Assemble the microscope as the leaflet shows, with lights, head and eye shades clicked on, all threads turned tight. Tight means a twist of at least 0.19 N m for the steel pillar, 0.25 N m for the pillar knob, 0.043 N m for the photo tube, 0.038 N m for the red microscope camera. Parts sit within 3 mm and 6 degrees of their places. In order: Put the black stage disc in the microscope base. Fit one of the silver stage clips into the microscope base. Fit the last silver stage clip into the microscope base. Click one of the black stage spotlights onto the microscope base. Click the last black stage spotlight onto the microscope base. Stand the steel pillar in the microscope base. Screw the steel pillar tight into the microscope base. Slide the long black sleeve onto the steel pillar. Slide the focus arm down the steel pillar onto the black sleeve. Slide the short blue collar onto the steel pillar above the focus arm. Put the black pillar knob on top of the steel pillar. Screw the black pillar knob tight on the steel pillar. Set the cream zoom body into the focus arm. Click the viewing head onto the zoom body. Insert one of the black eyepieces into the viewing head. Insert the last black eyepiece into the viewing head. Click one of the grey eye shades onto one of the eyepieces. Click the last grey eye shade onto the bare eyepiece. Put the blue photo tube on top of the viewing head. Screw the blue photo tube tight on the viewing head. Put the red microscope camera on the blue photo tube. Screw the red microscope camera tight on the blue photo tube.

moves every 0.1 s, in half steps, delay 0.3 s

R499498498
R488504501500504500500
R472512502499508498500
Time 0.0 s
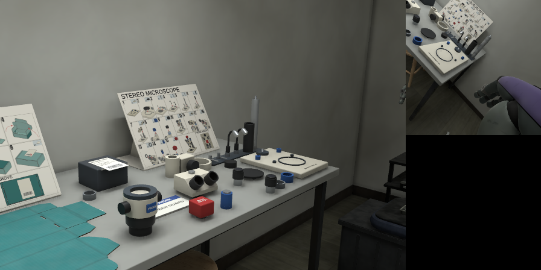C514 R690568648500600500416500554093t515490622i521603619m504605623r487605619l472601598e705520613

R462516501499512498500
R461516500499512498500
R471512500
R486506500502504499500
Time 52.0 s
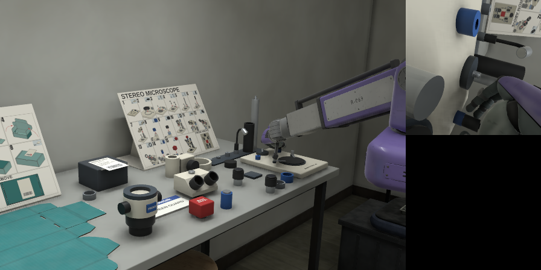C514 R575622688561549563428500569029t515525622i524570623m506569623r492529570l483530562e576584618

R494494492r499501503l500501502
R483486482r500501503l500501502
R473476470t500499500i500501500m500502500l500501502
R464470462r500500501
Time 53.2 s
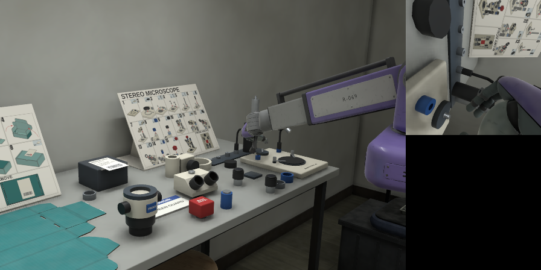C514 R552613673563549560431499572031t515525622i524571623m506571623r491531578l481532570e558576606

R414516551501508504500
R435510547499506503500
R462508536501504502500
R492508524
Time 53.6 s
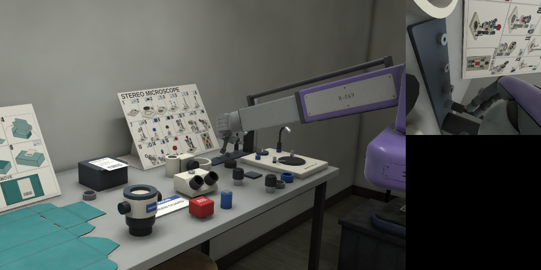C514 R530616681566550557436498577031t515525622i524571623m506571623r491531578l481532570e535580613

R510508515
hold
R504500499
hold
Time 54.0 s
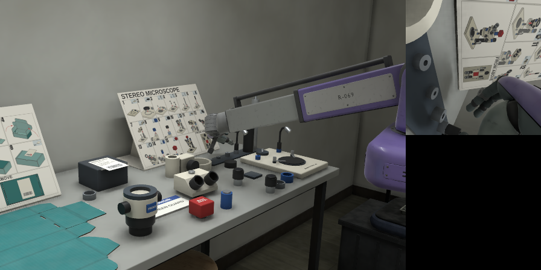C514 R524619687567550555438497578031t515525622i524571623m506571623r491531578l481532570e525582621

hold
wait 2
R503496501
hold
hold
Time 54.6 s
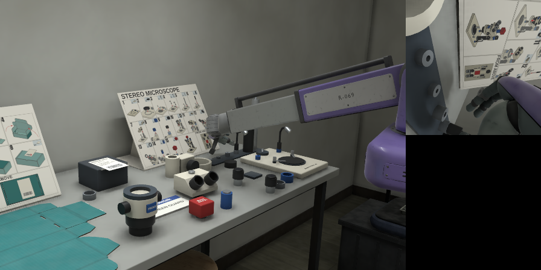C514 R524619688567550555438497578031t515525622i524571623m506571623r491531578l481532570e526583622

hold
R513506508
R524514518500502500500
R533520524
R534522525
R529520521
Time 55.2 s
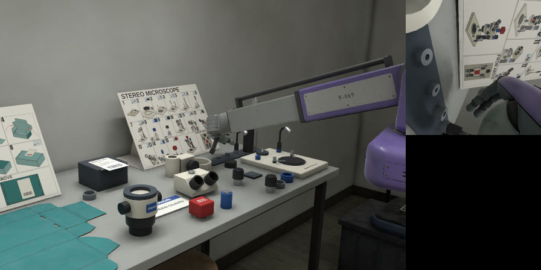C514 R525619688567550555438497578031t515525622i524571623m506571623r491531578l481532570e526583622

R524516518t500503500m500498500
R514508510t500506500i500497500m500495500
R508502504m500495500
Rt500505500i500497500m500495500
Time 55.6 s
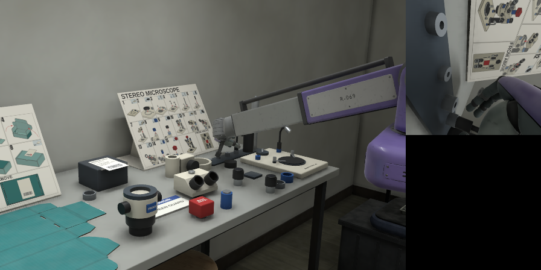C514 R531624693567550554438497579031t515525622i524571623m506571623r491531578l481532570e531587627

Rt500505500i500497500m500495500
Rt500505500i500497500m500495500
Rt500505500i500497500m500495500
Rt500499500i500496500m500499500
